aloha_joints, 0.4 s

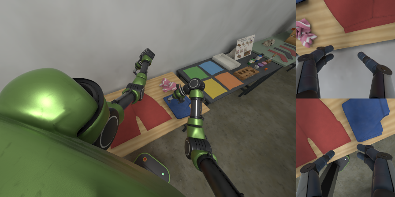R joints -27 34 83 45 -110 93, 568 117 1106, 12 12 -99, 64 -77 -2, 55, tips 0 -37 146, 12 35 146, -12 35 146. L joints 20 48 56 -43 -107 -76, 673 528 1106, 14 13 -98, -68 73 0, 60, tips 0 39 146, 12 -38 146, -12 -38 146. Torso joints 757. Base. Head 34 54. Camera 96 43 1752, 48 33 -81, 57 -82 0
[0.356, 0.844, 0.981, -0.748, -1.872, -1.318, 0.47, 0.000, 0.039, 0.146, 0.012, -0.038, 0.146, -0.012, -0.038, 0.146, -0.469, 0.590, 1.441, 0.792, -1.922, 1.615, 0.44, 0.000, -0.037, 0.146, 0.012, 0.035, 0.146, -0.012, 0.035, 0.146, 0.757, 0.000, 0.000, 0.000, 0.601, 0.949]

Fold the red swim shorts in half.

[0.356, 0.841, 0.965, -0.744, -1.857, -1.305, 0.47, 0.000, 0.039, 0.145, 0.012, -0.037, 0.146, -0.012, -0.037, 0.146, -0.468, 0.583, 1.430, 0.787, -1.909, 1.600, 0.44, 0.000, -0.037, 0.146, 0.012, 0.036, 0.146, -0.012, 0.036, 0.146, 0.714, 0.000, 0.000, 0.000, 0.600, 0.949]
